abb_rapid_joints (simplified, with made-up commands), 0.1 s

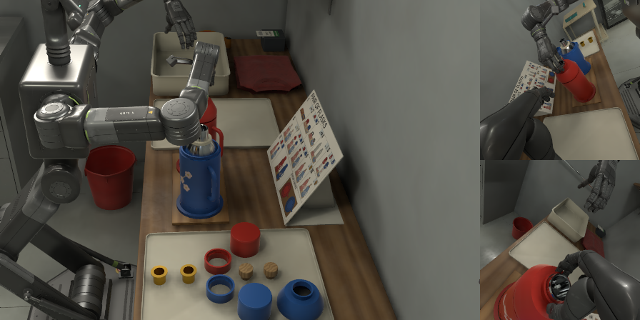R joints 97 12 -81 90 105 -65 -15, 397 121 295, 0 0 -100, -4 100 0, 50, tips 14 14 124, 24 79 125, 6 79 125, -10 40 62, -21 39 56. L joints 147 89 -115 102 126 -94 -42, 325 404 371, 0 0 -100, -42 91 0, 96, tips 15 30 112, 21 -123 113, 4 -123 114, -12 -124 110, -29 -119 90. Torso joints 318. Base. Camera 342 -1526 1181, 10 82 -57, 99 -9 4
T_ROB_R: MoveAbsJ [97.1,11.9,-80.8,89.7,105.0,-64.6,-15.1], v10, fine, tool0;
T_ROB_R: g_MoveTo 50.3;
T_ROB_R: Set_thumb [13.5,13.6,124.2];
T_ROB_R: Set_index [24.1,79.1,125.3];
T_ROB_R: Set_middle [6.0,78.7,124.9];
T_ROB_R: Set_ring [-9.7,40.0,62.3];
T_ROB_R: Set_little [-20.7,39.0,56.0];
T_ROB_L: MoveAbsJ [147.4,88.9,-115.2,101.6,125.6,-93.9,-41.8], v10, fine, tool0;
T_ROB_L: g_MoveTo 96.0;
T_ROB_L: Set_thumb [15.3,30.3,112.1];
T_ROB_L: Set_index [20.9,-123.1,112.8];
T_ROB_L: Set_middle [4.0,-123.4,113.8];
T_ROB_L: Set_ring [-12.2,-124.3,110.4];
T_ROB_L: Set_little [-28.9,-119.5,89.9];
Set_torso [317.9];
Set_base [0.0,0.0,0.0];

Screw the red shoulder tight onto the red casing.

T_ROB_R: MoveAbsJ [103.2,13.9,-87.3,99.2,90.0,-58.6,20.9], v400, fine, tool0;
T_ROB_R: g_MoveTo 35.4;
T_ROB_R: Set_thumb [18.5,43.1,118.2];
T_ROB_R: Set_index [22.4,61.1,122.3];
T_ROB_R: Set_middle [5.5,64.7,121.9];
T_ROB_R: Set_ring [-9.8,40.0,60.1];
T_ROB_R: Set_little [-20.8,39.1,54.1];
T_ROB_L: MoveAbsJ [147.4,89.0,-115.2,101.4,125.6,-93.9,-42.0], v10, fine, tool0;
T_ROB_L: Set_thumb [15.0,31.0,112.4];
T_ROB_L: Set_index [21.0,-122.9,112.9];
T_ROB_L: Set_middle [4.0,-123.4,113.9];
T_ROB_L: Set_ring [-12.2,-124.4,110.4];
T_ROB_L: Set_little [-29.2,-120.1,89.2];
